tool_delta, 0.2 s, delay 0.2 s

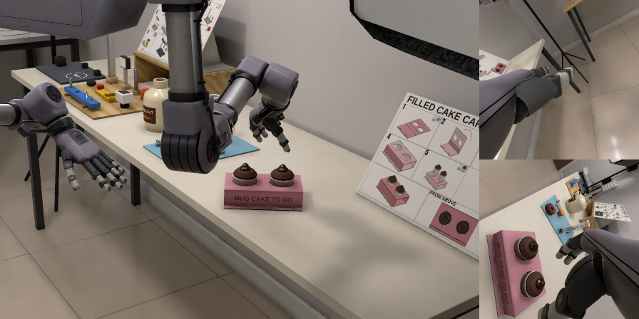R 98 573 1542, 37 89 26, -58 0 82, 80, tips 15 -1 124, 25 94 125, 5 94 125, -11 40 66, -27 38 59. L -352 667 1440, 4 100 -2, -86 5 51, 49, tips 69 -87 86, 31 -146 94, 5 -157 98, -21 -148 93, -45 -124 83. Base. Camera 759, 1 38 93, 100 -3 0

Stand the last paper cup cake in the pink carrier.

done
